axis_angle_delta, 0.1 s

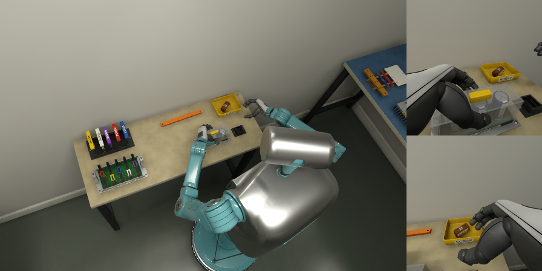R 451 -288 156, 39 55 -74, 81 -58 0, 54, tips 15 12 124, 24 81 126, 6 81 125. L 454 -82 82, -9 -70 -71, -99 15 -1, 55, tips 16 -12 124, 23 -81 126, 4 -82 126. Base. Camera -59 519 1536, 32 -34 -88, -55 -83 11

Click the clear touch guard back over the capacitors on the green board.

right position: 0.0 0.0 0.0; gripper: 5.4; thumb: 0.0 -0.1 0.0; index: 0.0 0.0 0.0; middle: -0.1 0.1 0.0
left position: 0.1 0.3 0.8; rotation: 0.56 0.52 0.65 0.1; gripper: 6.2; thumb: 0.0 0.5 0.0; index: 0.0 -0.6 0.0; middle: 0.0 -0.6 0.0
base: 0.0 0.0 0.0
